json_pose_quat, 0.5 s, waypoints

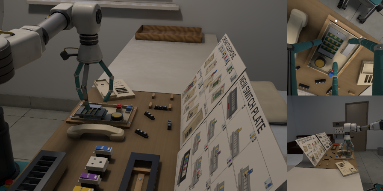R 490 -91 841, 0 -1 -100, -1 100 -1, 83, tips 0 -48 200, 42 24 199, -41 24 199. Camera 809 -1050 1295, -13 91 -40, 99 15 2
{"arm": {"position": [0.490, -0.091, 0.841], "rotation": [0.001, -0.005, 1.000, -0.004], "gripper": 0.083, "thumb": [0.000, -0.048, 0.200], "index": [0.042, 0.024, 0.199], "middle": [-0.041, 0.024, 0.199]}}

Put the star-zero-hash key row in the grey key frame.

{"arm": {"position": [0.509, -0.092, 0.840], "rotation": [0.000, 0.049, 0.999, -0.004], "gripper": 0.063, "thumb": [0.000, -0.037, 0.199], "index": [0.032, 0.018, 0.199], "middle": [-0.032, 0.018, 0.199]}}
